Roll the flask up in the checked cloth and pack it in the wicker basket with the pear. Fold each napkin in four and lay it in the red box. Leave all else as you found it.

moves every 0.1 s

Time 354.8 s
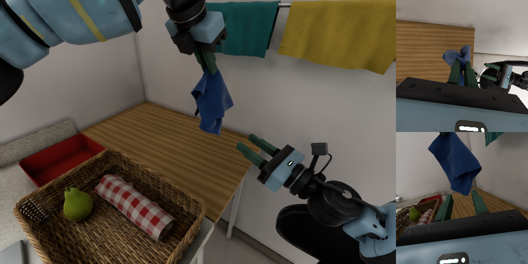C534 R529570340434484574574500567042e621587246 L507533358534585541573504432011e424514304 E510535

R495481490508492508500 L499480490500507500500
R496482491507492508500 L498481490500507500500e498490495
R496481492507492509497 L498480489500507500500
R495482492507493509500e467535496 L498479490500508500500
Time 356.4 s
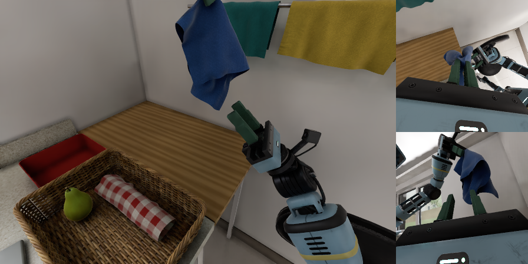C534 R517541329434430525535500594036e577617252 L504499342548585524539503408011e428502298 E510535

R500499500500499500500 L501499499
R500500500
hold
hold
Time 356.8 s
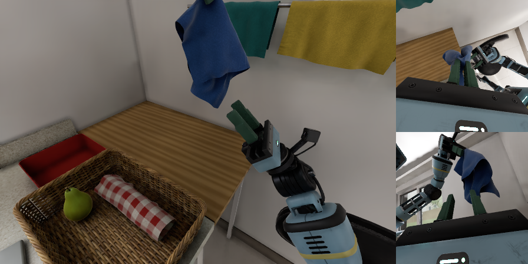C534 R517541329433429524534500594036e577617252 L504498341548585523539503408011e428502298 E510535

hold
hold
hold
hold
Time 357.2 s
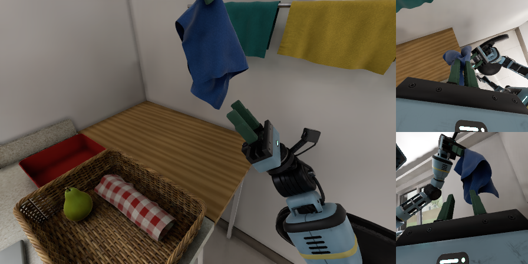C534 R517541329433430524534500594036e577617252 L504498341548585523539503408011e428502298 E510535

hold
hold
hold
hold
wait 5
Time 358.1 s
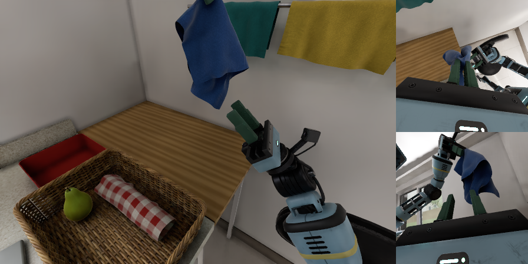C534 R517541329433430524534500594036e577617252 L504498341548585523539503408011e428502298 E510535

R498497500500500500497
R496494501
R493489501
R491486502
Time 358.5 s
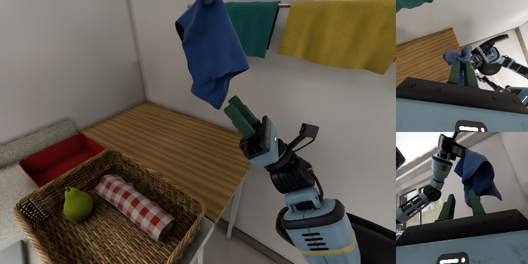C534 R515538329433430524534500594033e577616254 L504498341548585523539503408011e428502298 E510535

R489485502
R489485502500500500497
R490486503
R490488503
